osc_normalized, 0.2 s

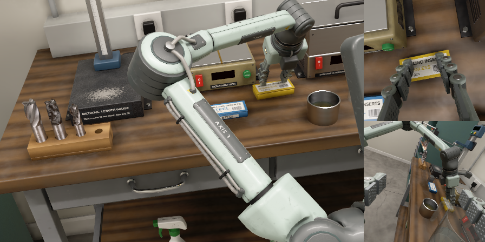R 391 -120 221, 13 99 -7, 98 -11 19, 116. L 638 131 47, 53 4 -85, 6 -100 0, 41. Camera -320 373 627, 82 0 -58, -8 -99 -11

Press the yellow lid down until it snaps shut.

[0.000, 0.000, 0.000, 0.000, 0.000, 0.000, -1.00, 0.000, 0.000, 0.000, 0.000, 0.000, 0.000, 0.31]
